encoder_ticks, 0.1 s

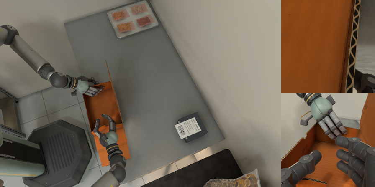R joints 29 45 -53 80 -49 47 92, 475 -86 854, -2 99 -10, 97 4 23, 23, tips 0 -20 144, 23 20 146, 0 21 146, -23 21 146. L joints 24 45 -70 119 13 -61 -23, 519 110 813, 72 -15 -68, 8 99 -14, 4, tips 0 13 143, 23 -8 143, 0 -9 144, -23 -12 145. Torso joints 747. Base. Camera 546 -430 1929, 14 35 -93, 92 -39 0
2382,2555,1450,2953,1487,2582,3099,23,0,-20,144,23,20,146,0,21,146,-23,21,146,2323,2562,1246,3399,2191,1355,1783,4,0,13,143,23,-8,143,0,-9,144,-23,-12,145,747,0,0,2048

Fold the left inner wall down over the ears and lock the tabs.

2380,2551,1445,2944,1490,2590,3087,25,0,-22,144,23,20,146,0,21,146,-23,21,146,2316,2568,1259,3401,2175,1369,1801,0,0,-7,133,23,-3,141,0,1,140,-23,3,138,747,0,0,2048
